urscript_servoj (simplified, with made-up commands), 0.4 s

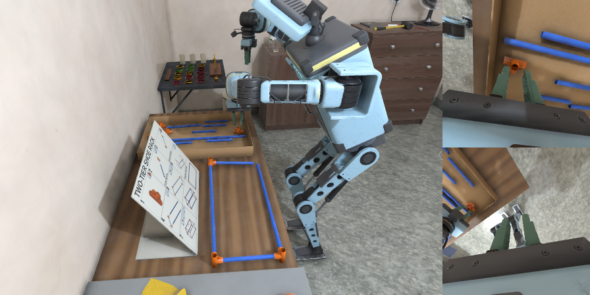R joints 155 74 -100 129 -65 103 -103, 350 -330 307, 0 1 -100, -35 -93 -1, 23. L joints 119 -3 -105 89 -89 75 3, 420 -92 69, 0 0 -100, 100 2 0, 25. Torso joints 391. Base. Camera 514 1191 770, 0 -83 -55, -100 3 -3
right: servoj([2.7062, 1.2973, -1.7384, 2.2484, -1.1423, 1.8005, -1.7898])
right: rq_move(201)
left: servoj([2.0747, -0.0558, -1.8400, 1.5452, -1.5511, 1.3040, 0.0506])
left: rq_move(197)
set_torso([0.391])
set_base([0.000, 0.000, 0.0000])

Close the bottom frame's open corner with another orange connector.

right: servoj([2.7054, 1.2976, -1.7367, 2.2489, -1.1420, 1.8010, -1.7982])
left: servoj([2.0433, -0.0596, -1.8663, 1.5415, -1.5820, 1.2784, 0.0504])
